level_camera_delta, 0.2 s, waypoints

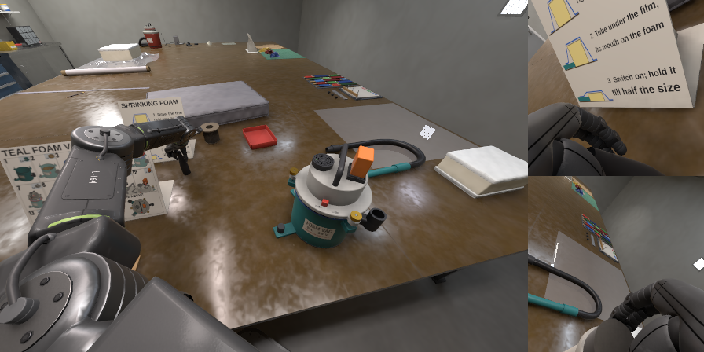R 531 147 193, 7 96 25, 26 -26 93, 36, tips 12 13 104, 20 61 105, 5 62 105, -9 36 47, -18 35 42. L -370 483 630, 0 100 0, 89 0 -46, 34, tips 13 -15 104, 19 -62 105, 6 -62 105, -8 -34 55, -18 -33 50. Base. Head 28 43. Camera 569, 0 68 73, 100 0 0

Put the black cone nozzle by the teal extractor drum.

R500500500500500500485t505539486i497477492m500480491r500500500l501499501 L500500500500500500492t500496500i500505500m500505500r500500499l499500499 B500500500 E500500
